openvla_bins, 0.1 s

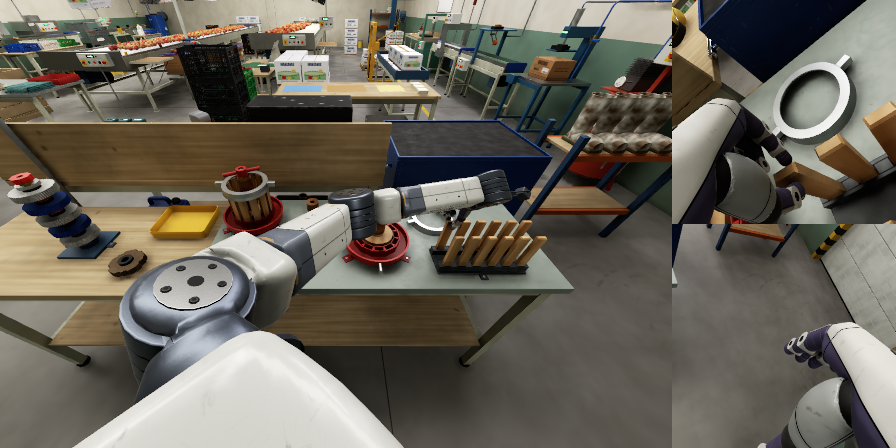R 612 156 -22, 0 74 68, 76 -44 48, 96, tips 15 -12 123, 21 106 124, 4 106 125, -13 107 122, -28 104 102. L 363 -5 741, 0 74 68, 1 68 -74, 8, tips 15 -30 124, 15 -64 125, 6 -43 74, -10 -40 66, -22 -39 60. Head 50 43. Camera 648, 0 -74 -68

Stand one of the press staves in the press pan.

128 128 128 128 128 128 255 128 128 128 128 128 128 128 128 128 128 128 128 128 128 128 128 128 128 128 128 128 9 128 127 128 128 129 128 128 128 128 128 128 128 128 128 128 128 128
